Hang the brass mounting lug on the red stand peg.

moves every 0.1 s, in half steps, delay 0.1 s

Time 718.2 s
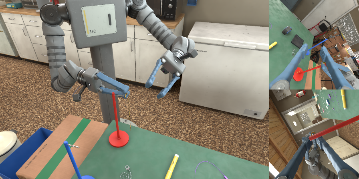C536 R490596381590511458500597525013e389638461 L514590374448525418428436526040e561608502

R483500504
R480500505
R480500505
R483502504
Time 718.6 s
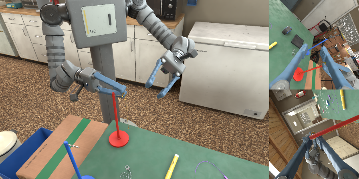C536 R487596381590511458501597525013e386638462 L514590374448525418428436526040e561608502

R487502503
hold
hold
hold
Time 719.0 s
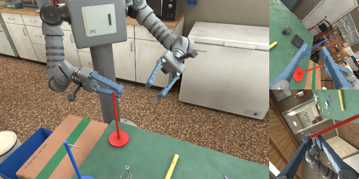C536 R485596382590511458500597525013e385639462 L514590374448525418428436526040e561608502

hold
hold
hold
hold
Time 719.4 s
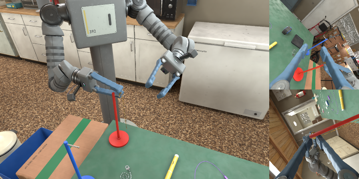C536 R485596382590511458500597525013e385639462 L514590374448525418428436526040e561608502

hold
hold
hold
hold
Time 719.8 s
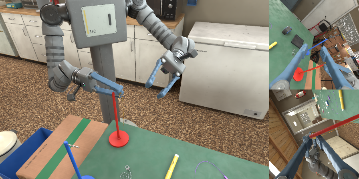C536 R485596382590511458500597525013e385639462 L514590374448525418428436526040e561608502

hold
hold
hold
hold
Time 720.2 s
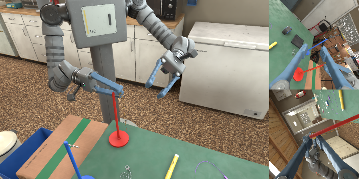C536 R485596382590511458500597525013e385639462 L514590374448525418428436526040e561608502

hold
hold
hold
hold
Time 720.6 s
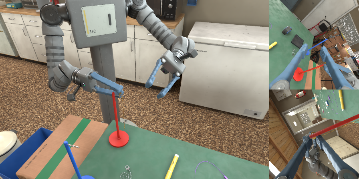C536 R485596382590511458500597525013e385639462 L514590374448525418428436526040e561608502

hold
hold
hold
hold
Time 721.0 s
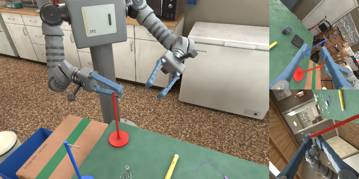C536 R485596382590511458500597525013e385639462 L514590374448525418428436526040e561608502

hold
hold
hold
hold
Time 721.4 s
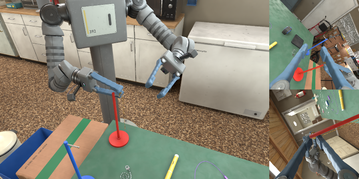C536 R485596382590511458500597525013e385639462 L514590374448525418428436526040e561608502

hold
hold
hold
hold
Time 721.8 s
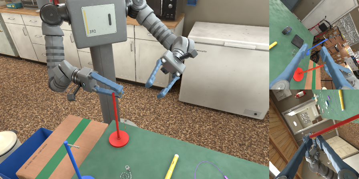C536 R485596382590511458500597525013e385639462 L514590374448525418428436526040e561608502

hold
hold
hold
hold
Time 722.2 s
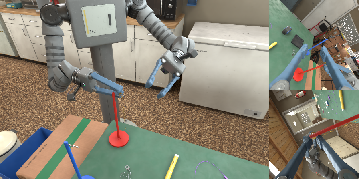C536 R485596382590511458500597525013e385639462 L514590374448525418428436526040e561608502

hold
hold
hold
hold
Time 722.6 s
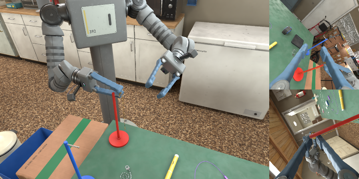C536 R485596382590511458500597525013e385639462 L514590374448525418428436526040e561608502

hold
hold
hold
hold
hold
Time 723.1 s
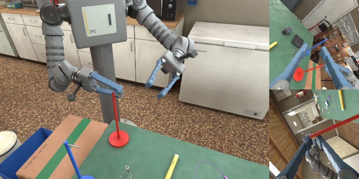C536 R485596382590511458500597525013e385639462 L514590374448525418428436526040e561608502

R500500500500500500529
hold
hold
hold
hold
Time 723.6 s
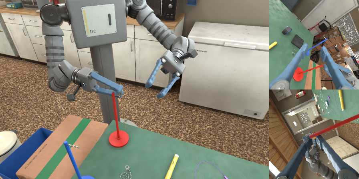C536 R485596382590511458500597525031e385639462 L514590374448525418428436526040e561608502

hold
hold
hold
hold
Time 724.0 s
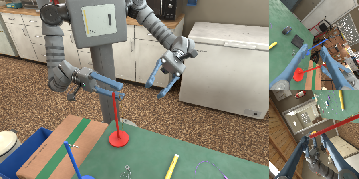C536 R485596382590511458500597525042e385639462 L514590374448525418428436526040e561608502

R497500503
R492498506
R482496514
R474494523
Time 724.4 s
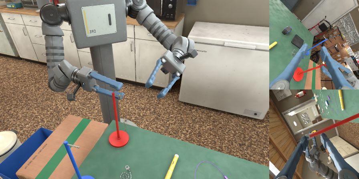C536 R484596383590511458501597525042e384639463 L514590374448525418428436526040e561608502

R461492534
R450490544
R443488550
R441488549
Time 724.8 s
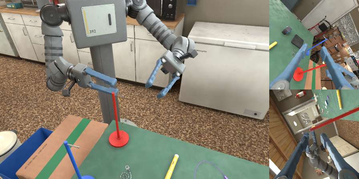C536 R476594389590511457501597525042e378640467 L514590374448525418428436526040e561608502

R451490542
R464492530
R479496518
hold
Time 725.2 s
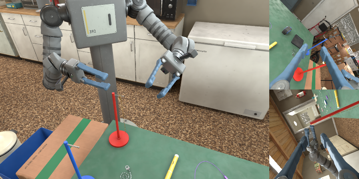C536 R469593395590511458500597525042e371641472 L514590374448525418428436526040e561608502

R497498503
hold
hold
hold
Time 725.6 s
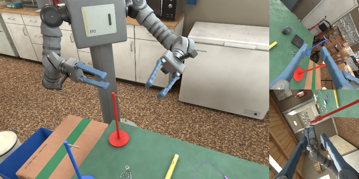C536 R469593395590511458501597525042e371641472 L514590374448525418428436526040e561608502

hold
hold
hold
hold
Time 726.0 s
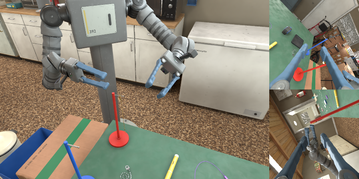C536 R469593395590511458500597525042e371641472 L514590374448525418428436526040e561608502

hold
hold
hold
hold
hold
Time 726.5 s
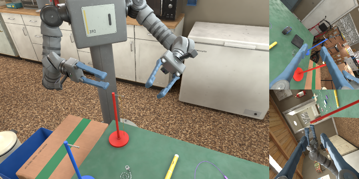C536 R469593395590511458500597525042e371641472 L514590374448525418428436526040e561608502

hold
hold
hold
hold
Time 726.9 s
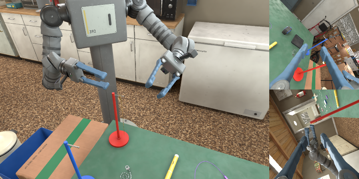C536 R469593395590511458500597525042e371641472 L514590374448525418428436526040e561608502

hold
hold
hold
hold
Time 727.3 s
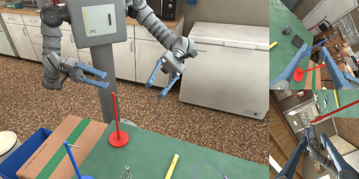C536 R469593395590511458500597525042e371641472 L514590374448525418428436526040e561608502

done
